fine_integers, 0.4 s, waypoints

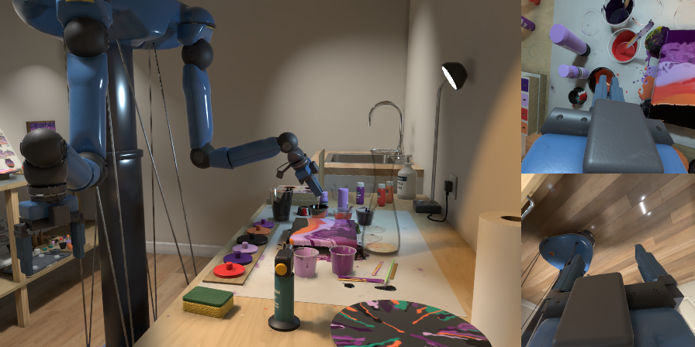R 363 -499 132, 0 0 -100, 1 -100 0, 94. L 452 445 122, 32 46 -83, 36 -87 -34, 9. Base. Camera 1161 -898 426, -58 80 -15, 81 59 -1
36299,-49868,13182,-31402,-85,-44,9400,45193,44496,12208,-26269,-4006,-5569,876,0,0,0

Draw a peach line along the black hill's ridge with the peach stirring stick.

36301,-49866,13182,-31403,-84,-43,9400,44986,44882,10980,-26263,-4005,-5591,6,-1,3,1
